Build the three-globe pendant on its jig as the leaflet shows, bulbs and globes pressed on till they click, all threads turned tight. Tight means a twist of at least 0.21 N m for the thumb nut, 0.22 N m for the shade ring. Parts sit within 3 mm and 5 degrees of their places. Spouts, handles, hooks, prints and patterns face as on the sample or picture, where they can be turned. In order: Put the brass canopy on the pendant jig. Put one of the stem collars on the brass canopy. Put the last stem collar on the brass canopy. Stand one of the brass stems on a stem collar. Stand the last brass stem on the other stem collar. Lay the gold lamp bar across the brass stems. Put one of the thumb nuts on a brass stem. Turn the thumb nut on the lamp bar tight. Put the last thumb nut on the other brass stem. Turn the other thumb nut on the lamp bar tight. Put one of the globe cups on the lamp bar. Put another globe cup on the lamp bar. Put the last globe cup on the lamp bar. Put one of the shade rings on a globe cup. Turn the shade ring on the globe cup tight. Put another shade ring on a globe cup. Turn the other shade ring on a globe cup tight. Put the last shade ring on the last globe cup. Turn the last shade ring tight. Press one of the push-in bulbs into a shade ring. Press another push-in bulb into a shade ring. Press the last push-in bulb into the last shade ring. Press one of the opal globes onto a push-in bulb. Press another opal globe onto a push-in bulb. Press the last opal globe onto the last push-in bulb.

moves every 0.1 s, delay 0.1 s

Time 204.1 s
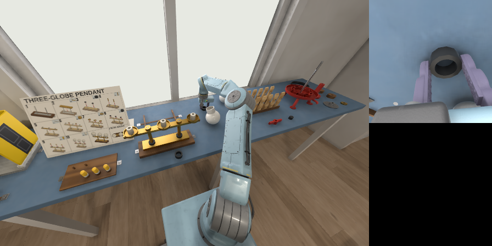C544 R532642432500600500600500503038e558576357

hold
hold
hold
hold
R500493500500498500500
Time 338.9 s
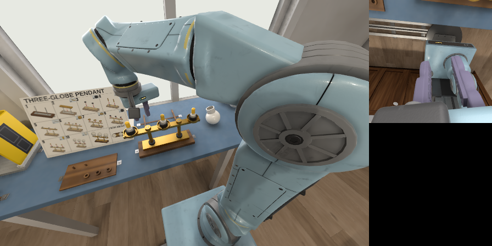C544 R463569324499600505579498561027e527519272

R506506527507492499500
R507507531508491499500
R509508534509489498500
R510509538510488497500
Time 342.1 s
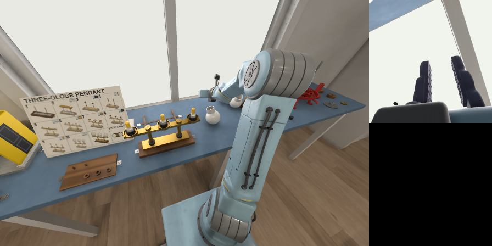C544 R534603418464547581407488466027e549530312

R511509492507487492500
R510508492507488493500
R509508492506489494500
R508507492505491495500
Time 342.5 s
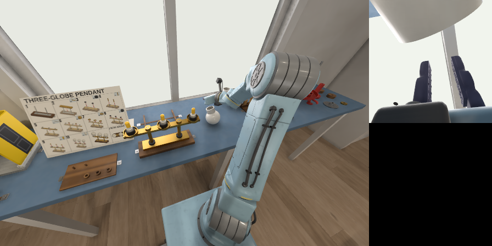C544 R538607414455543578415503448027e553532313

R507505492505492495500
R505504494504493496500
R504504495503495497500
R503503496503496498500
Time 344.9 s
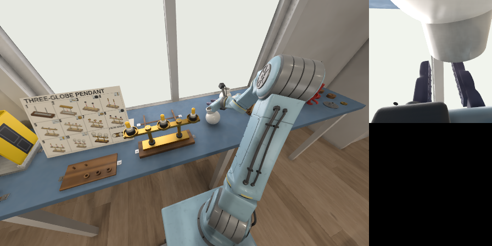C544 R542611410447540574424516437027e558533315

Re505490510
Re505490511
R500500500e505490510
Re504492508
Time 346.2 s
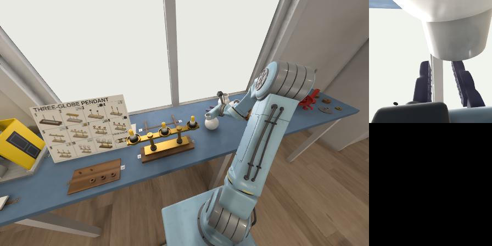C544 R542621409445542572427518434027e561537319

R496495478505468481500e493496496
R495497473508459479500
R496500471510455481540
R496503471511454485540
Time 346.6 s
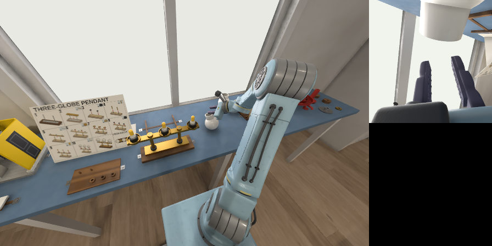C544 R540618400429554544476540412028e559536319

R496506473510458489537
R496508482507469494500
R496510491504482498500
R497507497502492499500
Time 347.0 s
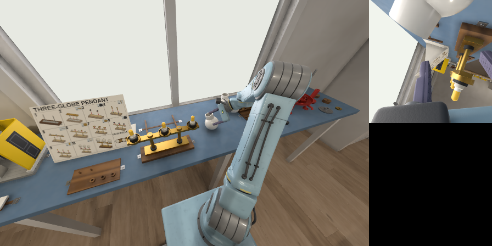C544 R538621390422561511528551419068e561540323

R499502499501497500500
hold
R501500501500500500500
R500499501
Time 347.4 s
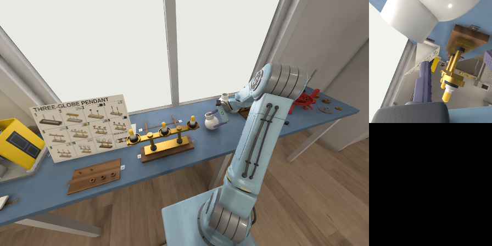C544 R537622390422561508532552421068e561540324

R499496502498501501500
R499492505494503502500
R497493513487507506500
R495496522479511509500
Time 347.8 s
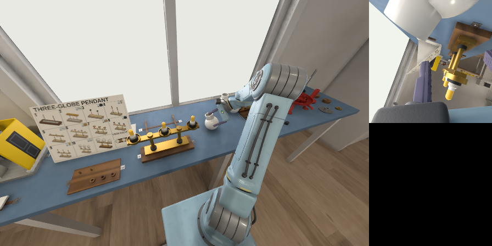C544 R537620392420560507528547416068e561542326

R495500528472514512500
R495502529467515513500e508529530
R496506529466514512500e507533531
R496510528468511511500
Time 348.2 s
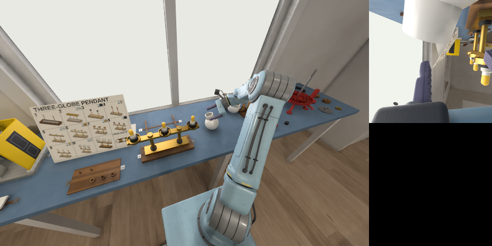C544 R535620403412547501504509400068e565554338

R499511519477508508500
R502511510487504505500
R501507503494502502500
hold
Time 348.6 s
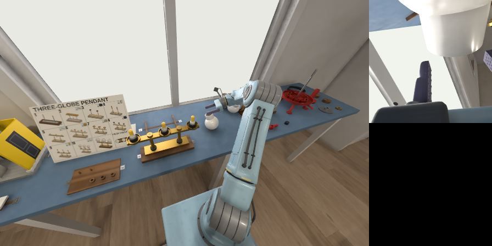C544 R535625410407537497495479402068e569563344

hold
hold
hold
R502505499
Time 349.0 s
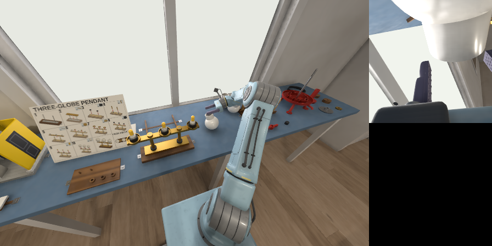C544 R535625410407537497494479402068e568563344

R504511498
R508519496500500501500
R510524495
R509522495
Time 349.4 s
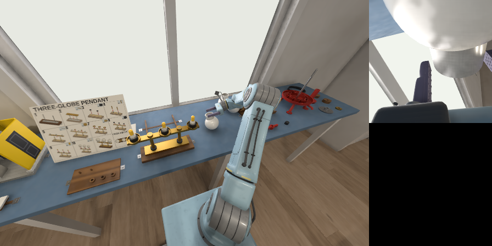C544 R538632409407536498494479402068e571566346

R505514496
R502506495
R501501494
hold
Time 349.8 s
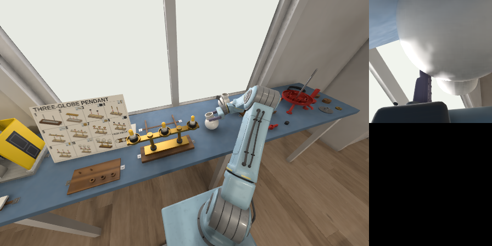C544 R539636407407536497494479402068e572567346

hold
hold
R500500500500500500464
hold
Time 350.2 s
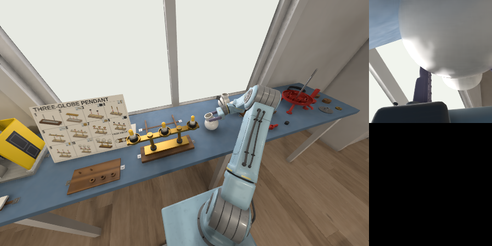C544 R539636406407536497494479402067e572567346

hold
hold
hold
hold
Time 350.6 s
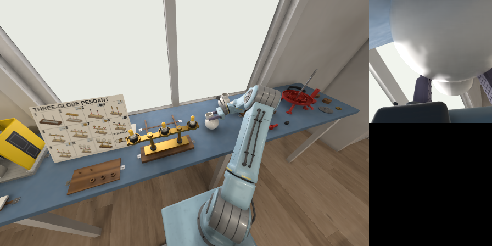C544 R539636406407536497494479402050e572567346

hold
hold
R500492500498501500500
R499483499493503501500
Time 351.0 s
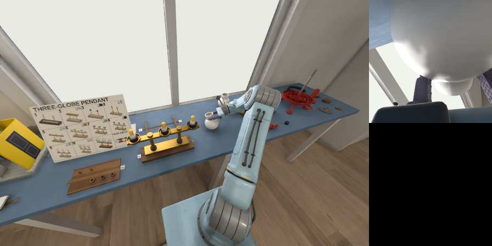C544 R539635406407536498494477403050e572566345

R496471493481507502500
R492463488468511503500
R489462484461513503500
R487464481457514504500
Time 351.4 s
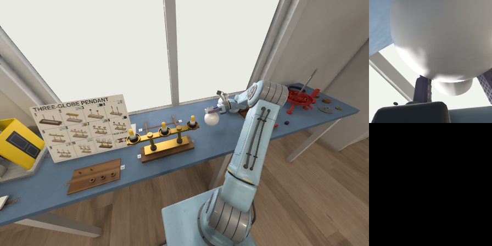C544 R536621402405532498482440422050e570557339

R487468479454513505500
R486470477453513505500
R485474477453512505500
R484475476452511505500
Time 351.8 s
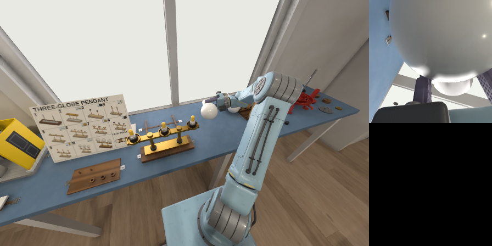C544 R530607392403522499478404484050e568547329

R485478476451509505500
R484480475451508505500
R483481473451507505500
R482482471451506504500
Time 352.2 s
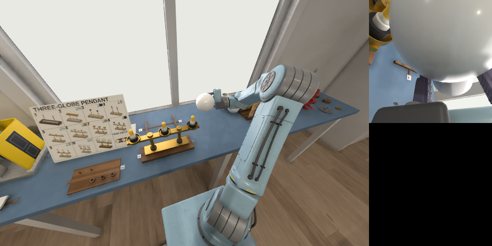C544 R523598381401513499489417555050e566539320

R480485468451505504500
R478487466452504505500
R477492465455502505500
R478498464460501504500
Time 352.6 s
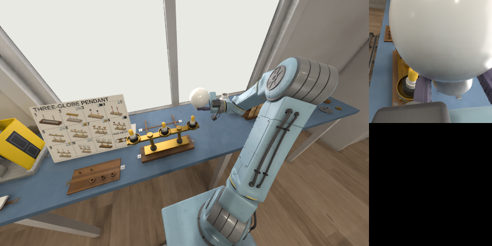C544 R513593367400504499498473596050e562533311

R483504473473500502500
R490507484487500501500
R496506493
hold
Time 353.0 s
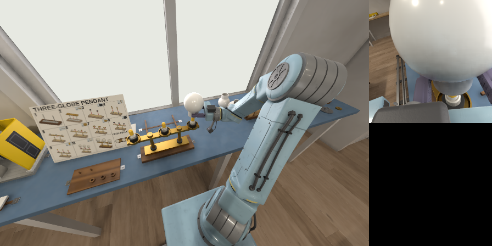C544 R508595359400501499499500600050e560531308

R500500500500500500500
hold
hold
R500506501501500500500
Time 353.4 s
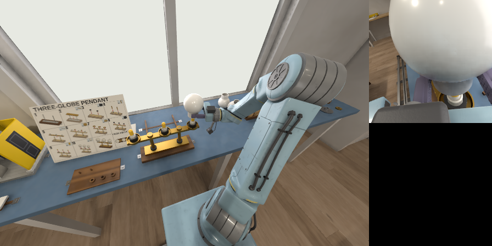C544 R508595359400501499499500600050e560531308

R500514501
R500524501501500500500
R501531500501500500500
R500527500
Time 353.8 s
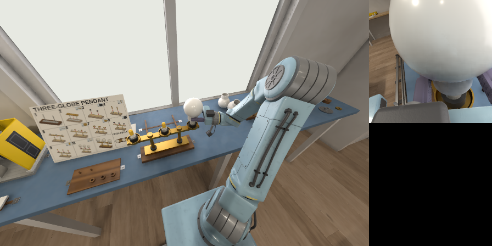C544 R508605359400501499499498600050e563536316

R500517500
R500511500501500500500
R500510500
R500509500
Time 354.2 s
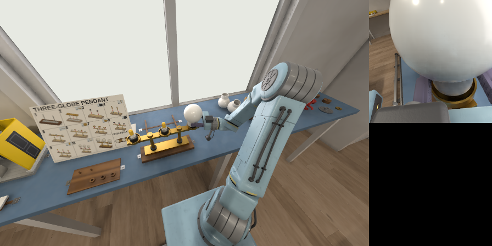C544 R508611359400501499499498600050e565540321

R500508500
R500506500
R500505500499500499500
R499505500
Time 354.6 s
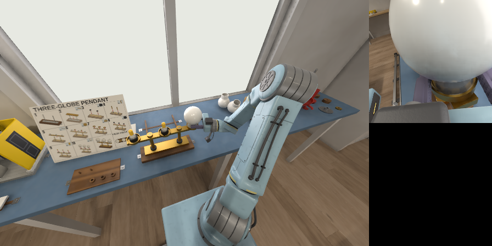C544 R508614359400501499499498600050e566541323

R499507500498500499500
R499508500497500498500
R499508501
R499509501496499498500
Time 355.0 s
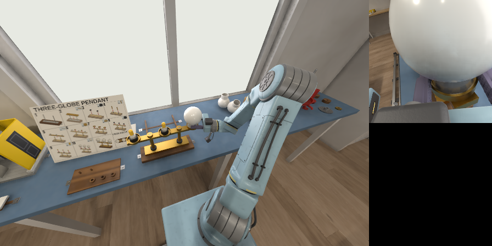C544 R508614359400501500500497600050e566541323

R499508501496499498500
hold
hold
R499505500498499499500
R499503500499500499500
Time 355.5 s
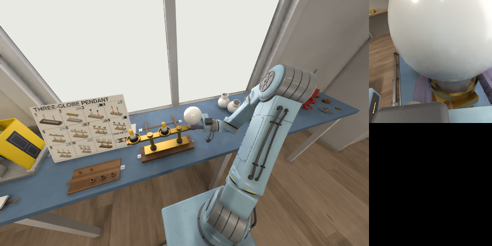C544 R508614359400501500500498600050e566541323

R499501500
R499499501500500500500
hold
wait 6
R500500500
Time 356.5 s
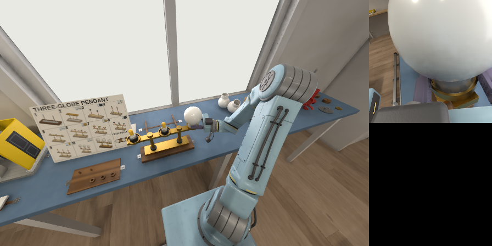C544 R508614359400501500500498600050e566541322

hold
hold
hold
R500500500500500500516
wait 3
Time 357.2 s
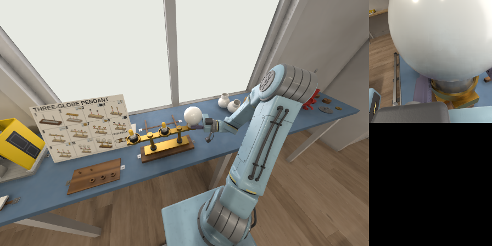C544 R508614359400501500500498600066e566541322

R500500499
R500500496
R499499494
hold
